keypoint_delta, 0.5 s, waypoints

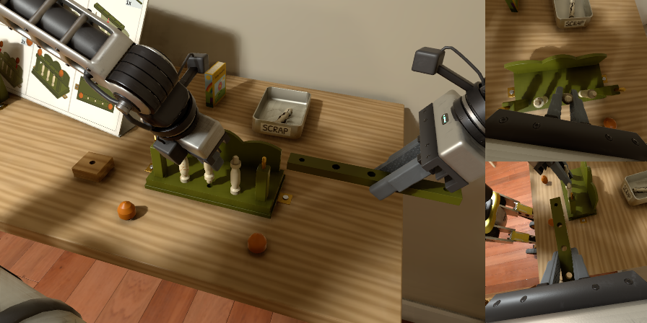R 182 334 378, -55 82 17, 30 0 95, 21. L -43 397 494, 31 86 40, 79 1 -61, 15. Base. Camera 471, 1 63 78, 100 -2 0

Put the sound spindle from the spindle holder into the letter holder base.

R500500500506500520494500480 L500518499489500509513500491 B500500500
